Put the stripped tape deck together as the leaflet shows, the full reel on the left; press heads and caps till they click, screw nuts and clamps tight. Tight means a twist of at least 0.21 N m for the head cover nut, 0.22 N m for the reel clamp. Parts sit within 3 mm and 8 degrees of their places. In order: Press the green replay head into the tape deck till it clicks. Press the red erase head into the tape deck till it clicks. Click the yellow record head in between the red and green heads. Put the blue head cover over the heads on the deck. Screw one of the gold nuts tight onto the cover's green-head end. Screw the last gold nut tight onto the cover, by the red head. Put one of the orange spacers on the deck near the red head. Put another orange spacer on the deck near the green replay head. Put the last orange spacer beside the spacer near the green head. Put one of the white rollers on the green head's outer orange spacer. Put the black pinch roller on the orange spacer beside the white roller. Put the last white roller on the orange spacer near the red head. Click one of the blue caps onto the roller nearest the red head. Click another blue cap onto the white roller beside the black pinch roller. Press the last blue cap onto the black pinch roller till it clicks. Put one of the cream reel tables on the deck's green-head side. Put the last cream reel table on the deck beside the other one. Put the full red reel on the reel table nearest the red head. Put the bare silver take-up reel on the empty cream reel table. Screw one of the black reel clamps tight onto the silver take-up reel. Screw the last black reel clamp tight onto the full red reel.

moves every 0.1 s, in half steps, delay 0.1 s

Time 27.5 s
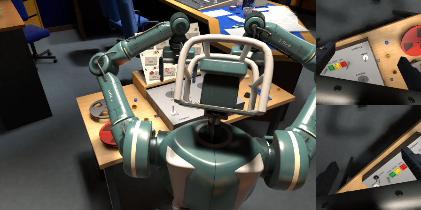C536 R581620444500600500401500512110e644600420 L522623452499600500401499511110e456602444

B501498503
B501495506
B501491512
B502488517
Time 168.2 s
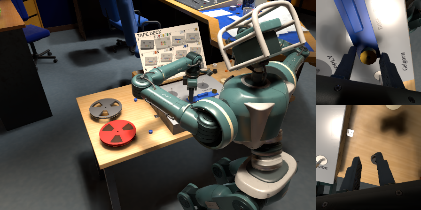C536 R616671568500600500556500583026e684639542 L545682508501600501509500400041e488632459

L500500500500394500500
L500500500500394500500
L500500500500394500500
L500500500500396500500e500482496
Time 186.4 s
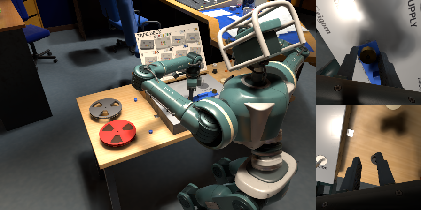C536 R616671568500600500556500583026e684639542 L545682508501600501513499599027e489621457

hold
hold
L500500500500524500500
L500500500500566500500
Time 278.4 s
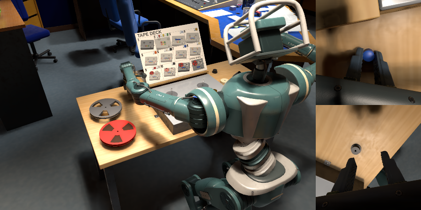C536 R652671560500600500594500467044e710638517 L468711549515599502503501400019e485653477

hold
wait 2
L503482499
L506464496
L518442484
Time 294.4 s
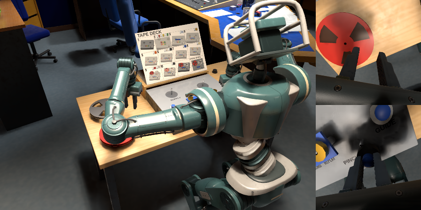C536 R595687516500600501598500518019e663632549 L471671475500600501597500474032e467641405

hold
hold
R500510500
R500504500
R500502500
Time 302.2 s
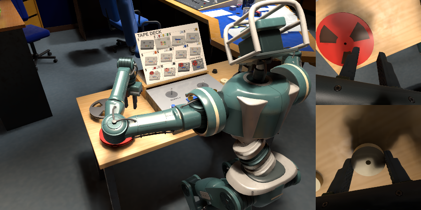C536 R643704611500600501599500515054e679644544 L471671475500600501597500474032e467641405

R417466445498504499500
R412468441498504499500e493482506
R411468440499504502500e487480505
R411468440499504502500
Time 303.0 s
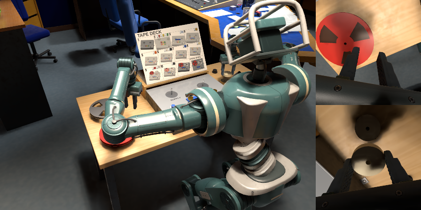C536 R606690586500600501600500510054e671638547 L471671475500600501597500474032e467641405

R412468441498504499500
R412468441
R412468441499502502500
R411468440499504502500e432478509
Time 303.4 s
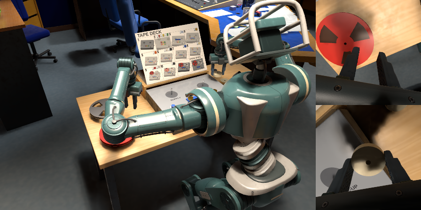C536 R587684573500600501600500508054e659635550 L471671475500600501597500474032e467641405

R413470444e430476506
R424476449500502500500
R437486459500502500500
R459504473
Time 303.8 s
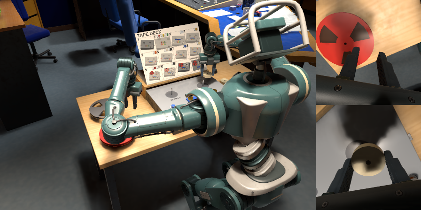C536 R571679562500600501600499505054e645631551 L471671475500600501597500474032e467641405

R480518487
R494518495 L500500500
hold
hold
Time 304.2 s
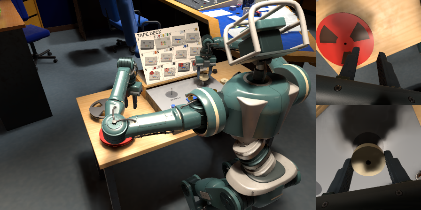C536 R568682561500600500600500505054e643632551 L471671475500600501597500474032e467641405

hold
R502508501
R502516501
R500520500
R500516500
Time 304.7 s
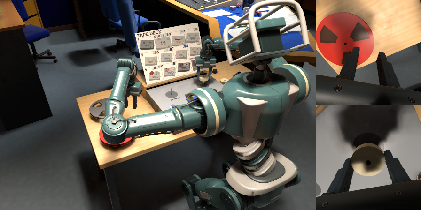C536 R569684561500600500600500505054e643633552 L471671475500600501597500474032e467641405

R500510500
hold
hold
hold
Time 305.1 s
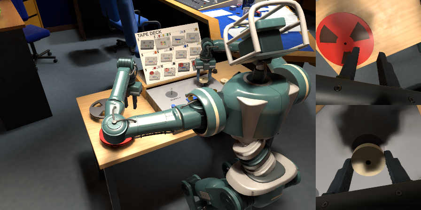C536 R569686561500600500600500505054e643634552 L471671475500600501597500474032e467641405

R500506500
R498514499
R498516499
R500514500
R500508500
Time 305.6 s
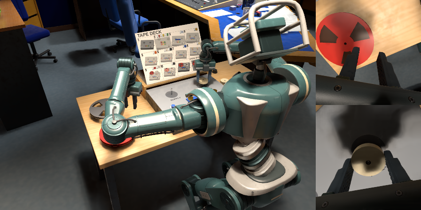C536 R568688561500600500600500505054e643635552 L471671475500600501597500474032e467641405

hold
hold
R503506499
R504506500
R504506502
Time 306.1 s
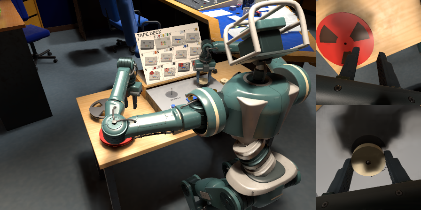C536 R569688560500600501600500505054e644635552 L471671475500600501597500474032e467641405

R502502505
R500500504
R498500504
R497500503
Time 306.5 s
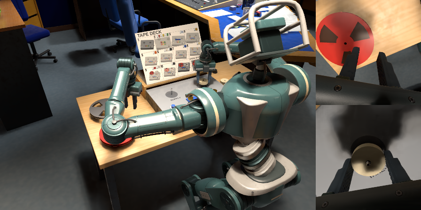C536 R568689561500600500600500505054e643636552 L471671475500600501597500474032e467641405

R496500500
R496500498
R499498497
R502498496
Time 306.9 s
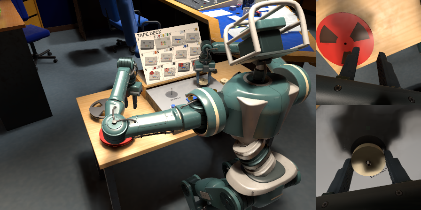C536 R568689560501600500600499505054e643636552 L471671475500600501597500474032e467641405

R503498497
R503498499
R504498502
R502500501
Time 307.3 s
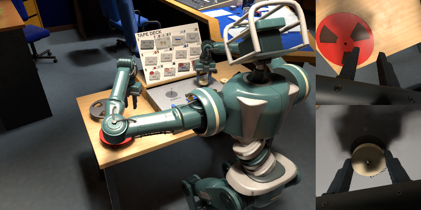C536 R569689560500600501600500505054e644636552 L471671475500600501597500474032e467641405

R499500502
hold
hold
hold
R500512500
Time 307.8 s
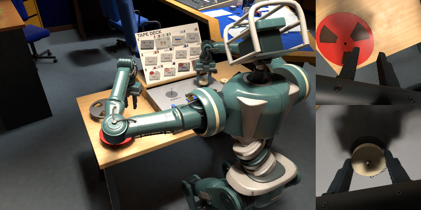C536 R569689561500600500600500505054e643636552 L471671475500600501597500474032e467641405

R500526500
R500528500
R500522500
R500514500
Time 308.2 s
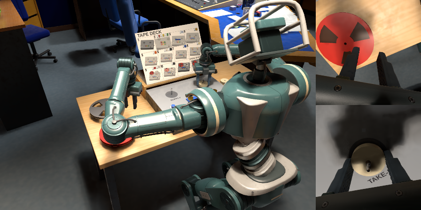C536 R568694560500600500600500505054e643638552 L471671475500600501597500474032e467641405

hold
hold
R500502500500500500514
hold
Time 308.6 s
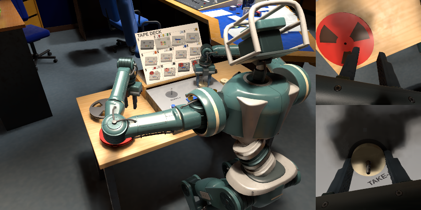C536 R568694560500600500600500505058e644638552 L471671475500600501597500474032e467641405

hold
hold
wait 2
R502484501500500500506
R505464504
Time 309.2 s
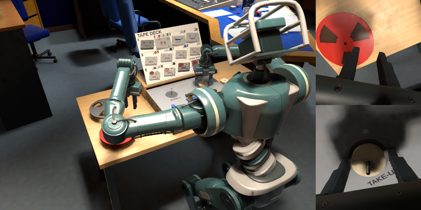C536 R569694560500600500600500505068e644638552 L471671475500600501597500474032e467641405

R517446516
R533442530500502500500
R550458544
R563486555
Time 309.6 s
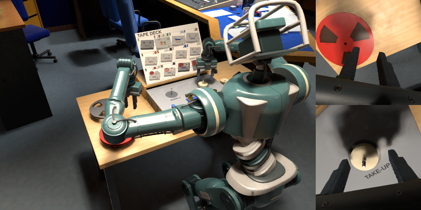C536 R573683565500600501600500504073e649634551 L471671475500600501597500474032e467641405

R571510562500502500500
R575524568
R576530569
R576532569
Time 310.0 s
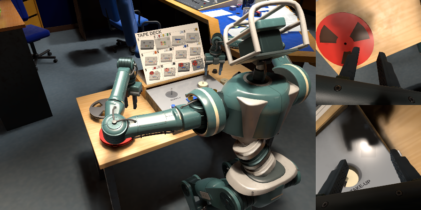C536 R588686579500600501600500503074e660636550 L471671475500600501597500474032e467641405

R575534567500502500500
R574534566e532508492
R570538560 Le503496499
R558538552501502498500
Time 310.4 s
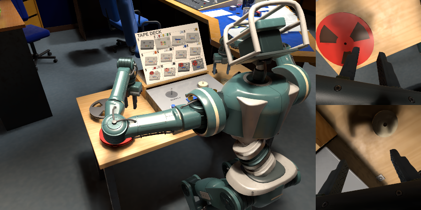C536 R604693593500600500600500503074e667639549 L471671475500600501597500474032e467641405

R539538535
R520532520
R508518506
hold
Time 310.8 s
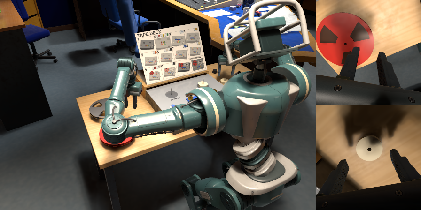C536 R611700599501600500600499502074e667641549 L471671475500600501597500474032e467641404

R500500500
hold
R500502500
R500510500
R500524500
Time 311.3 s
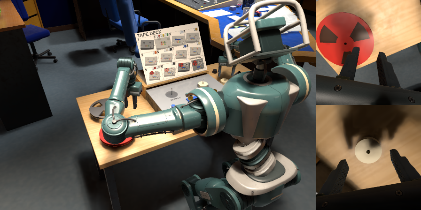C536 R612701599500600501600500502074e668641549 L471671475500600501597500474032e467641404

R500538500
R499546497
R498540499
R500530500
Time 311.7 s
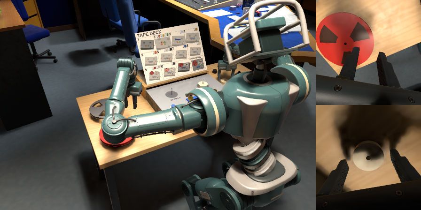C536 R612710599501600500600499502074e667645549 L471671475500600501597500474032e467641405

R500516500
hold
hold
hold
R500498500500500500460
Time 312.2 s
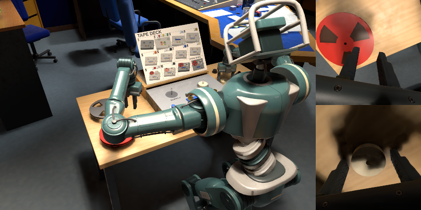C536 R612712599501600500600499502074e667646549 L471671475500600501597500474032e467641405

R500498500500500500460
R500500500500500500460
R500500500500500500460
R500500500500500500460
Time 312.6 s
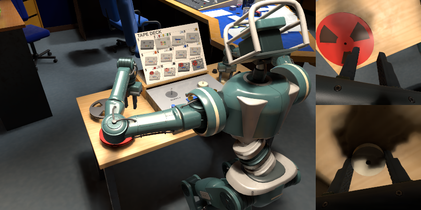C536 R612712599500600500600500502053e667646549 L471671475500600501597500474032e467641405

R500500500500500500490
R500500500500500500490
R500500500500500500490
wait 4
R498486499
R495470496
R488450482
R478440466
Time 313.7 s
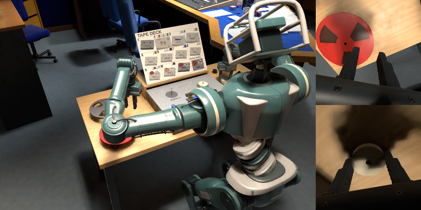C536 R611708598501600501600499502053e668644549 L471671475500600501597500474032e467641405

R468432453
R465432445
R463432442
R461434441
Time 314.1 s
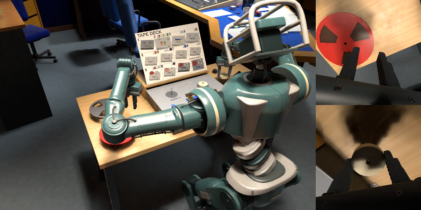C536 R604693588500600501600500502053e669638548 L471671475500600501597500474032e467641405

R460438443
R465446447
R475460458
R482472472
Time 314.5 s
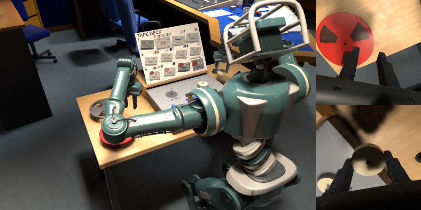C536 R597681576500600501600500502053e666633549 L471671475500600501597500474032e467641405

R490486487
hold
hold
hold
hold
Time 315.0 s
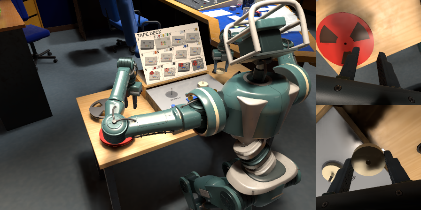C536 R595678574500600500600500502053e666633549 L471671475500600501597500474032e467641405

R500500500
B500503500
B500508500
B500512500
B500516501
B500519501
